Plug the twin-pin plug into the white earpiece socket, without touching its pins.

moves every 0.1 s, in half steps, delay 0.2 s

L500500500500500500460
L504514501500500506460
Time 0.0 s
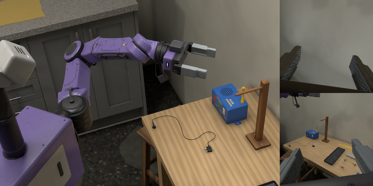C541 R462739407562507578577476441094e348738338 L532713522593507463537500593094e423746589

L508538500501500517460
L516572501506498531481
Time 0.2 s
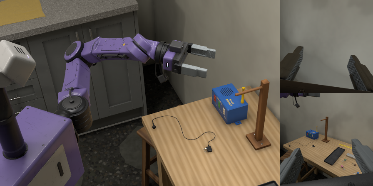C541 R462739407562507578577476441094e348738338 L532713522593507463537500593070e423746589

L522600502508496544500
L524624505509496555500
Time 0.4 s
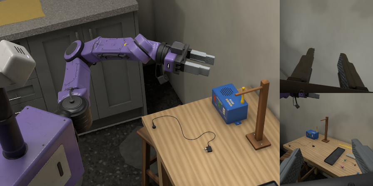C541 R462739407562507578577476441094e348738338 L533717522592513463537501593036e423746589

L524638505508494560500
L520646510509494563500
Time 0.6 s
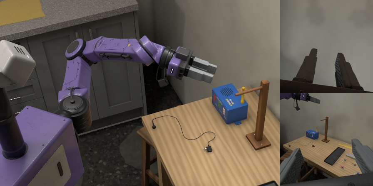C541 R462739407562507578577476441094e348738338 L535726522590527465535504594036e424744589

L517648513509492563500e550476493
L512648518511490563500e555476491
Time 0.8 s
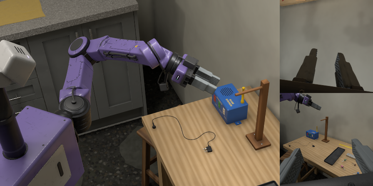C541 R462739407562507578577476441094e348738338 L538739522583544467533508594036e427742589

L507646521511486563500
L499644525512484562500
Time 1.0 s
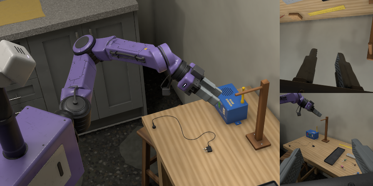C541 R462739407562507578577476441094e348738338 L539753524574561471528511595036e432740588

L496640530510482559500
L490640537511482557500
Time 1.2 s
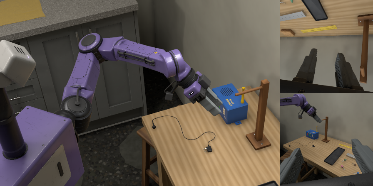C541 R462739407562507578577476441094e348738338 L540766526561575476522513597036e437738587

L486638542511480555500
L482634547510478551500
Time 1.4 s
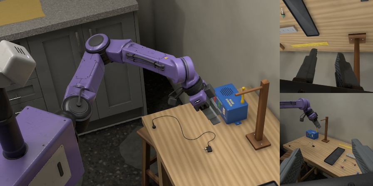C541 R462739407562507578577476441094e348738338 L539779528547586482514513598036e443738586

L481630551512476547500
L480624555511476543500
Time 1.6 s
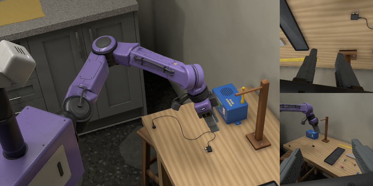C541 R462739407562507578577476441094e348738338 L538792532533594487506511599036e448740585

L478616554512476539500
L482598547510480530500
